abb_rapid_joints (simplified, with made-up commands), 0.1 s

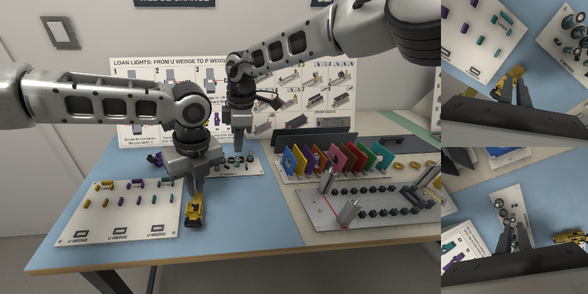R joints 121 6 -144 67 -37 66 129, 544 -104 88, 0 0 -100, -100 10 0, 14. L joints 103 15 -105 95 101 -80 100, 422 17 62, 2 4 -100, 40 -92 -3, 10. Torso joints 369. Base. Camera 127 -10 397, 80 -9 -60, -11 -99 0
T_ROB_R: MoveAbsJ [121.0,5.9,-144.0,67.3,-36.9,65.7,129.0], v10, fine, tool0;
T_ROB_R: g_MoveTo 13.9;
T_ROB_L: MoveAbsJ [103.3,15.0,-104.5,94.8,100.8,-80.1,100.5], v10, fine, tool0;
T_ROB_L: g_MoveTo 9.8;
Set_torso [368.6];
Set_base [0.0,0.0,0.0];

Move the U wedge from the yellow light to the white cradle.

T_ROB_R: MoveAbsJ [121.0,5.9,-144.0,67.2,-36.9,65.8,128.9], v10, fine, tool0;
T_ROB_L: MoveAbsJ [105.4,16.0,-105.5,96.7,103.4,-78.8,124.1], v100, fine, tool0;
T_ROB_L: g_MoveTo 9.9;
